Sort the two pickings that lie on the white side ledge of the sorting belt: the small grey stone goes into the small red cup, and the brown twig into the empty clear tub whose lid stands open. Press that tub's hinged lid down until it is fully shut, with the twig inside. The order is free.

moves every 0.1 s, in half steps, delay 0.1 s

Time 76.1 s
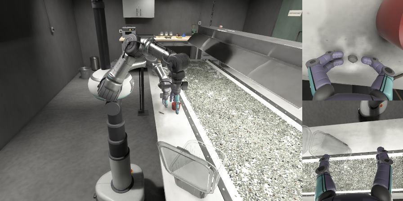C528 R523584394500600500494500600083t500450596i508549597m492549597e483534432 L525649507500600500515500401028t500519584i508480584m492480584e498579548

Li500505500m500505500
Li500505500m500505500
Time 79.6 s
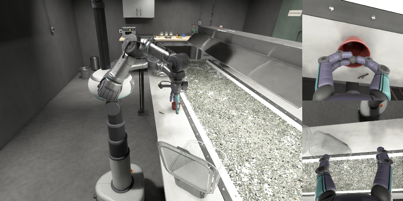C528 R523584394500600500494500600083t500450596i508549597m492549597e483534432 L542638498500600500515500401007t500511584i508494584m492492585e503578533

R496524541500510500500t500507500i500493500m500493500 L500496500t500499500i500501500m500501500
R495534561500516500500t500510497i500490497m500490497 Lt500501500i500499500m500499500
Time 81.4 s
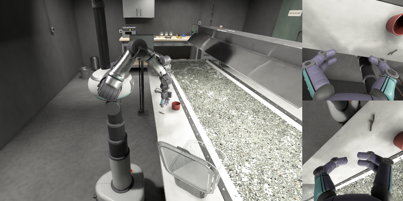C528 R519626465500600500553500585011t500489581i508511582m492511582e482541456 L522616530500600500515500401055t500534587i508467588m492468588e480566565

R496542571500520500500e533536506
R496532556502516499500e528532503
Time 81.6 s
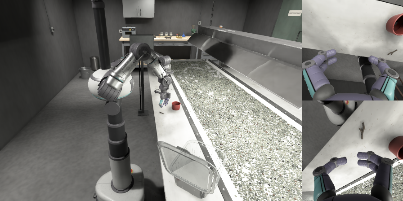C528 R519630472500600500557500582016t500485583i508513584m492513584e486544457 L522616530500600500515500401055t500534587i508467588m492468588e480566565

R498522540502512499500e520524502
R498512520e512514502
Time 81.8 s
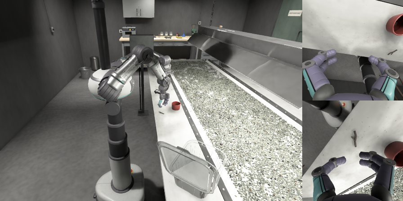C528 R518634479500600500563500578021t500483584i508516584m492516584e489548457 L522616530500600500515500401055t500534587i508467588m492468588e480566565

Re504504500
hold
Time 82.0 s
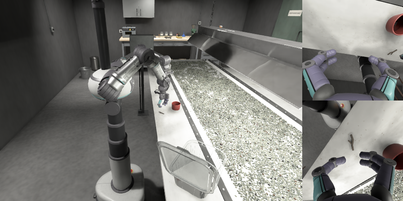C528 R518635481500600500564500577022t500483584i508516584m492516584e490550457 L522616530500600500515500401055t500534587i508467588m492468588e480566565

hold
hold
hold
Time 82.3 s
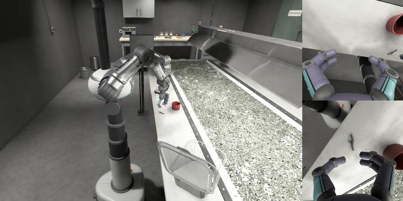C528 R518635481500600500564500577022t500483584i508516584m492516584e490550457 L522616530500600500515500401055t500534587i508467588m492468588e480566565

R499520498
R499540498498502501500e522528501
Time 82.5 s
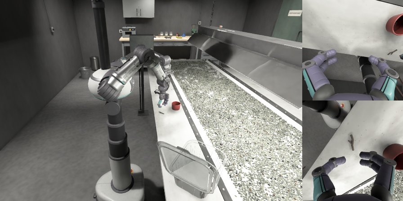C528 R518635481500600500564499577022t500483584i508516584m492516584e490550457 L522616530500600500515500401055t500534587i508467588m492468588e480566565

R501554497e530540498
R502556499e528542499
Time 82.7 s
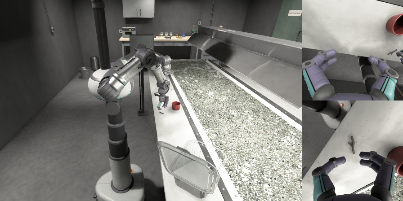C528 R518641481500600500565500576022t500483584i508516584m492516584e492553458 L522616530500600500515500401055t500534587i508467588m492468588e480566565

R500544500e520534500
R498528501e512522502 L498500501
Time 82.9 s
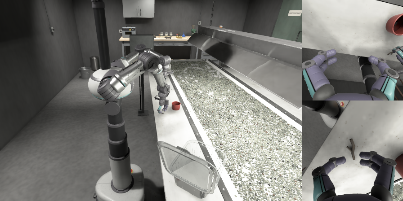C528 R518647481500600500565501576022t500483584i508516584m492516584e496557457 L522616530500600500515500401055t500534587i508467588m492468588e480566565

R497514499
hold
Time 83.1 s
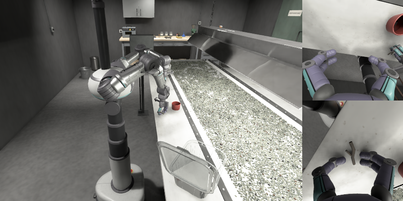C528 R518649481500600500565500576022t500483584i508516584m492516584e497560458 L522616530500600500515500401055t500534587i508467588m492468588e480566565

Ri500500501m500500501
hold
Rt500502501i500499501m500499501
Rt500505501i500496501m500496501
hold
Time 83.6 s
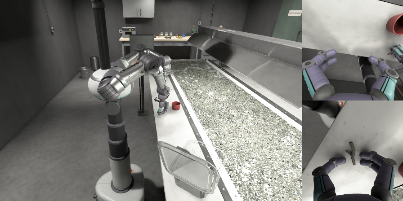C528 R518649481500600500565500576021t500484584i508516584m492516584e497560458 L522616530500600500515500401055t500534587i508467588m492468588e480566565

Ri500495500m500495500
R500502500t500502500i500495500m500495500
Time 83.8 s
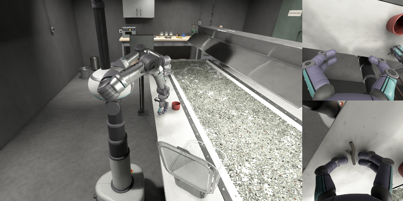C528 R518649481500600500565500576015t500487584i508513584m492513584e497560458 L522616530500600500515500401055t500534587i508467588m492468588e480566565

Rt500502500i500495500m500495500
Ri500496500m500496500
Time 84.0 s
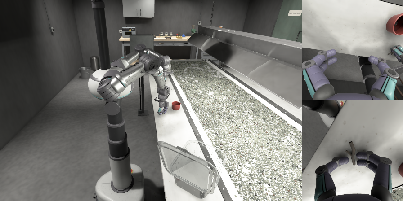C528 R518649481500600500565500576011t500488584i508511584m492511584e497560458 L522616530500600500515500401055t500534587i508467588m492468588e480566565

Rt500503501i500496501m500496501
Ri500496501m500496501
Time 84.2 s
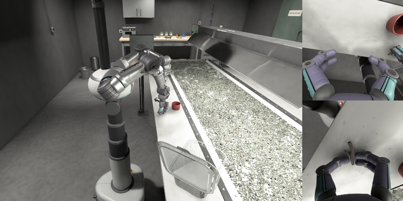C528 R518649481500600500565500576007t500490583i508508584m492508584e497560458 L522616530500600500515500401055t500534587i508467588m492468588e480566565

Rt500503501i500496501m500496501
Rt500499500i500499500m500499500
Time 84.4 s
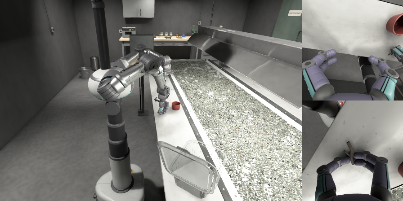C528 R518649481500600500565500576005t500491584i508507585m492507585e497560458 L522616530500600500515500401055t500534587i508467588m492468588e480566565

Rt500502498i500498499m500498499
Rt500505496i500497497m500497497
Rt500506496i500496497m500496497
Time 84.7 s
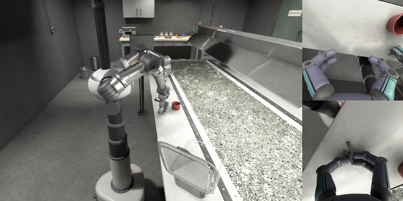C528 R518649481500600500565500576004t500490583i508506584m492506584e497560458 L522616530500600500515500401055t500534587i508467588m492468588e480566565

R497500499i500496498
R497490499t500506497i500495498m500495498e502494490
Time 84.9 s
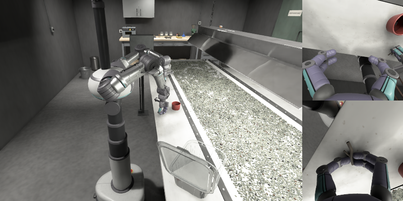C528 R518649481500600500565500576004t500491583i508506584m492506584e497560458 L522616530500600500515500401055t500534587i508467588m492468588e480566565

R499476498e501484482
R502454488500506500500e498468470
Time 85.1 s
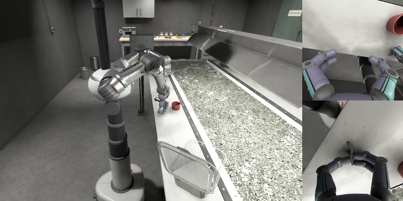C528 R518648481500600500565500576004t500491583i508506584m492506584e497560457 L522617530500600500515500401055t500534587i508467588m492468588e480566565

R505438476500516500500e494454461
R512442447500534500500
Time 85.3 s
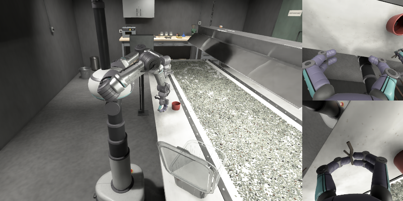C528 R518642479500600500567500574004t500491583i508506584m492506584e497556454 L522616530500600500515500401055t500534587i508467588m492468588e480566565

R518456419499552498500
R521468402499562498500
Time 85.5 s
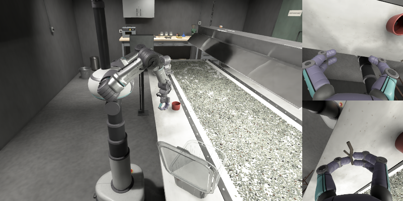C528 R520636472500600500577500563004t500491583i508506584m492506584e496551449 L522616530500600500515500401055t500534587i508467589m492468588e480566565

R522474399500564500500
R522476399500566500500
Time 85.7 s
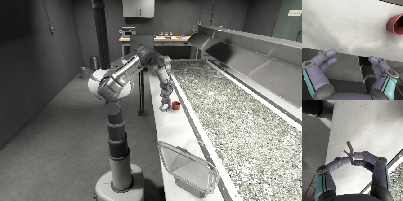C528 R522633462500600499590500544004t500491583i508506584m492506584e495547443 L522616530500600500515500401055t500534587i508467589m492468588e480566565

R522478397499566498500
R522478397499564498500
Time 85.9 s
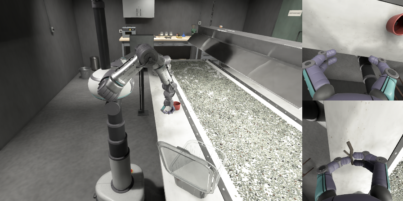C528 R524631454500600500596500526004t500491583i508506584m492506584e495544437 L522616530500600500515500401055t500534587i508467589m492468588e480566565

R522476399500564500500
R522476399500566500500
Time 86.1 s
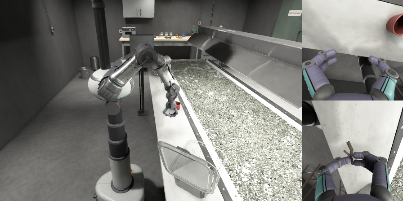C528 R527628440501600499600499496004t500491583i508506584m492506584e494542431 L522616530500600500515500401055t500534587i508467588m492468588e480566565

R522480397499566498500
R522484397499564498500
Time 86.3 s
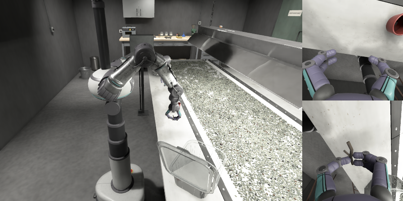C528 R529626429500600499596499472004t500491583i508506584m492506584e493541426 L522616530500600500515500401055t500534587i508467588m492468588e480566565

R524488398499564498500
R523492397499564498500
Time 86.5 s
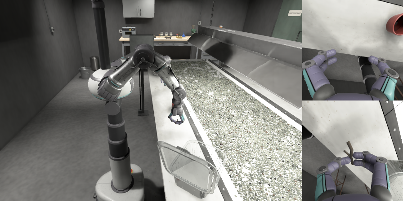C528 R532625418501600499586499450004t500491583i508506584m492506584e492542421 L522616530500600500515500401055t500534587i508467588m492468588e480566565

R523492397499564498500
R522494397500564500500
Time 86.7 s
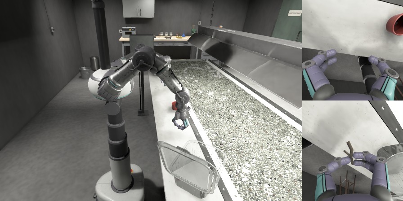C528 R534624407501600499572498431004t500491583i508506584m492506584e493543417 L522616530500600500515500401055t500534587i508467589m492468588e480566565

R523494397500564500500
R523494397499566498500
